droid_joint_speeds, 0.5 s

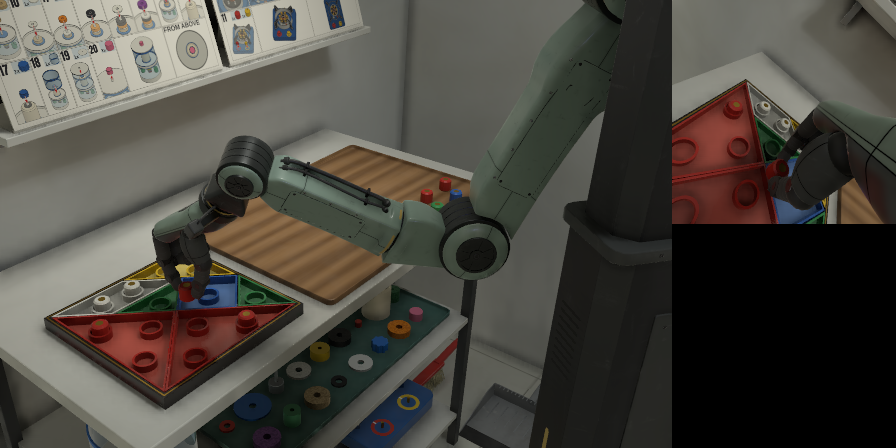R joints -77 17 98 -20 -84 31, 266 566 75, 0 0 -100, 74 67 0, 11, tips 20 34 148, 21 75 150, 9 54 76, -14 52 68. Torso joints 654. Base. Camera -735 565 718, 85 -21 -48, -23 -97 1

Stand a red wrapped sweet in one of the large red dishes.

[-0.14, 0.22, -0.47, -0.10, 0.17, 0.24, 1.00, 0.002, -0.001, 0.000, 0.000, 0.000, 0.000, 0.000, 0.000, 0.000, 0.000, 0.000, 0.000, 0.000, 0.000, 0.000, 0.000]
